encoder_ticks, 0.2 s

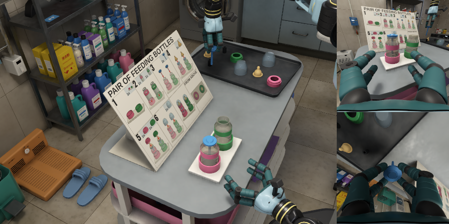R joints 91 98 -88 102 90 -93 -85, 369 -519 161, 0 -1 -100, 0 100 -1, 20, tips 19 -18 131, 19 18 131, -19 17 130, -19 -19 131. L joints 9 50 -49 107 -10 23 138, 437 44 78, 46 -89 0, -89 -46 0, 72, tips 19 44 131, 19 -44 131, -19 -44 131, -19 44 131. Torso joints 747. Base. Camera 680 619 832, -8 -76 -64, -98 16 -7
3079,3158,1051,3210,3070,993,1077,20,19,-18,131,19,18,131,-19,17,130,-19,-19,131,2148,2615,1496,3264,1931,2311,3613,72,19,44,131,19,-44,131,-19,-44,131,-19,44,131,747,0,0,2048

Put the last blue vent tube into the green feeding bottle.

3076,3105,1078,3326,3094,972,1246,6,19,-14,130,19,12,129,-19,11,129,-19,-12,129,2148,2615,1496,3265,1931,2311,3613,73,19,45,131,19,-44,131,-19,-44,131,-19,44,131,747,0,0,2048
